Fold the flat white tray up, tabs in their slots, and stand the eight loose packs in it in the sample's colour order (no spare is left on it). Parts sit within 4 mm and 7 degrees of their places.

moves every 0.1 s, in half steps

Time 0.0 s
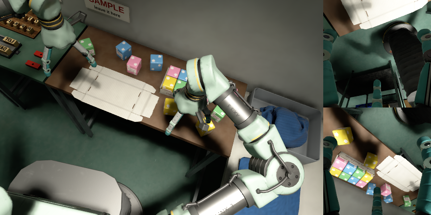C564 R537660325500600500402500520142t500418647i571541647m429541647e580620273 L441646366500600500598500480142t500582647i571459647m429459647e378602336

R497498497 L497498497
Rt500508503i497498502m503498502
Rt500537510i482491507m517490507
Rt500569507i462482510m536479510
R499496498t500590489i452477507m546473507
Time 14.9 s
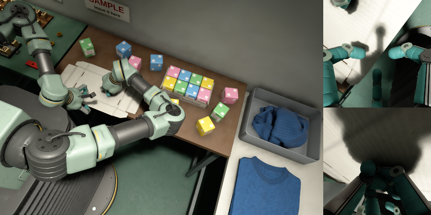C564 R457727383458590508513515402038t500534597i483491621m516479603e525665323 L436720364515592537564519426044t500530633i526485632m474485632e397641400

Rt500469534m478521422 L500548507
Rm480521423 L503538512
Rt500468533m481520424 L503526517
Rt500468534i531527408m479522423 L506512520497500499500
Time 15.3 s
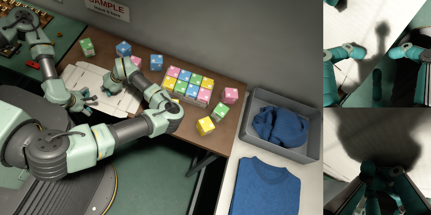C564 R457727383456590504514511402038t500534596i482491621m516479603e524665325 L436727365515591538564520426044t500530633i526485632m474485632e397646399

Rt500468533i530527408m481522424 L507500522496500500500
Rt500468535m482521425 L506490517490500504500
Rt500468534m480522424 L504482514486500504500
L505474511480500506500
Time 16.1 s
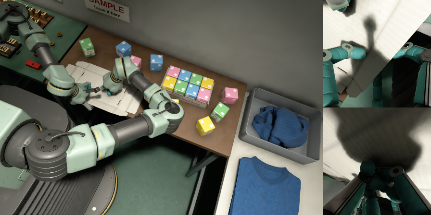C564 R457727383456590504514511402036t500532592i482491621m516478603e524665325 L437723368511596525563512424045t500531633i526485632m473486633e387645405

L508466524470502497500t500494497i491505496m510504496
Rm482522425 L511468529470502493500t500493496i491505496m510505495
Rt500471534m484522426 L512470535470502486500t500493496i496503498m507503496
R495536489 L514474541474500481500t500497499i501500501m502500499
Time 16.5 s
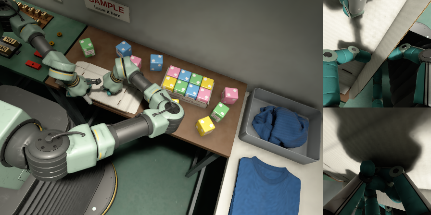C564 R457727383456590504514511402036t500532592i482491621m516478603e524665325 L439719372513599509563499422030t500526631i517490629m480489630e378645409

Rm482523425 L514480545477498479500t500498500i500500502m502500501
R496536490m485523426 L514488545483496480500i501499502m501500501
Rt500470535m485522426 L514498545488494484500t500499500m502500501
R497536492m483524425 L515508543494498490500i500500501
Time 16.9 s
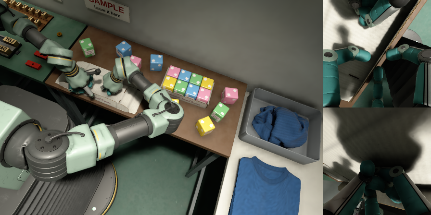C564 R457727383456590504514511401037t500532592i482491621m516478603e524665325 L441717377522597499563485424031t500525631i518489631m478490632e367648411

Rt500470534m485524426 L513514536499504494500t500504501i505497501m498496500
Rm486523426 L511512529t500505501i507496501m496494500
Rm483525425 Li507496501m496493500
Rm483525425 Lm497493501
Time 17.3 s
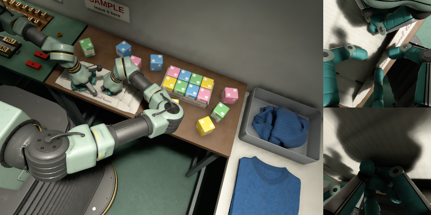C564 R457728383456590504514510401037t500531592i482491620m516477604e524665325 L443718381525597498562482423041t500529632i524486632m474489631e365650412

Rt500470535m486525426 Lm498493502
Rm486524426 Lm499493502
Rm484526425 Lm499493502
Rt500469536 Lm500492502
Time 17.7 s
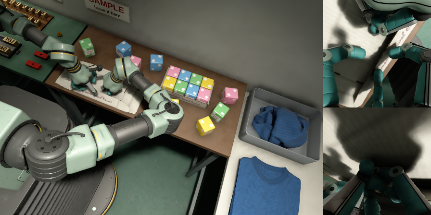C564 R458728383456590504514511401037t500531592i482490620m516477604e524665325 L443718382525597498561482423044t500530632i526485632m472487631e365650412

Rt500469535m486526425 Lm500492502
Rt500471535m487525425 Lm501493503
Rm485526425 Lm501493503
Rt500471535
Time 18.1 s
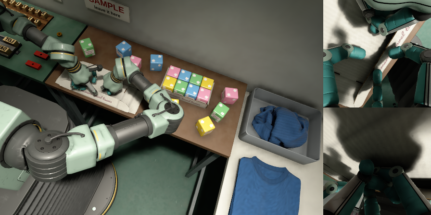C564 R457728383456590504514511401036t500530591i482490620m516477604e524665325 L443718382525597498562482423044t500530632i526485632m473485632e365650412

Rm487526425 Lm501493503
Rm487525425 Lm502493503
R497534492500500500500i530529409m485527425 L498498501
R497534492506502499500m485526424 L497486495502502503500
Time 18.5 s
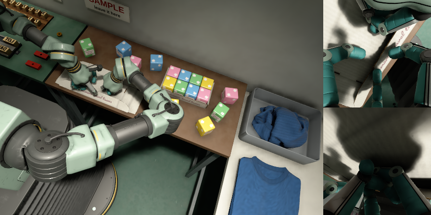C564 R457728383456590504514511401036t500530590i482490620m516477604e524665325 L443718382525597498562482423044t500530632i526485632m473485633e365649412

R497534492513504494500t500471536m487526425 L494468487504502507500
R497534492519506493500m487525425 L492446479505502511500
R497534492522506491500m485527424 L491434478505500511500m501497500
R499534491524506492500 L493436485503498508500m502498499
